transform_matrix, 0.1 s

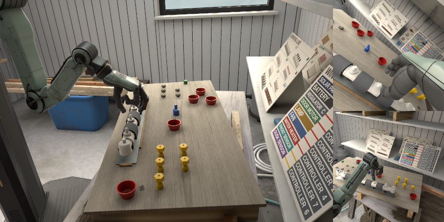R 454 -192 847, 3 -1 -100, 98 -22 3, 46, tips 20 23 149, 31 88 150, 8 89 150, -14 49 79. Base. Camera 396 -1098 1264, 19 88 -44, 97 -24 -7
matrix: 0.220 0.975 0.033 0.454 0.976 -0.219 -0.009 -0.192 -0.002 0.034 -0.999 0.847; gripper: 0.046; thumb: 0.020 0.023 0.149; index: 0.031 0.088 0.150; middle: 0.008 0.089 0.150; ring: -0.014 0.049 0.079
base: 0.000 0.000 0.000

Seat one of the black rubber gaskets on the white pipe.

matrix: 0.218 0.975 0.031 0.478 0.976 -0.218 -0.004 -0.145 0.003 0.032 -0.999 0.852; gripper: 0.042; thumb: 0.020 0.027 0.149; index: 0.031 0.086 0.150; middle: 0.008 0.087 0.150
